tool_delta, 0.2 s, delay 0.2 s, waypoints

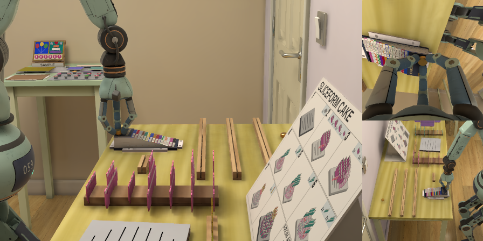R -184 403 1349, 1 100 0, -93 1 37, 17, tips 0 -16 146, 15 8 146, -14 9 146. Base. Camera 463, -1 27 96, 100 2 0

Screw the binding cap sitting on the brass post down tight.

R500500502500500575486t500507497i493498497m508494496 B500499500
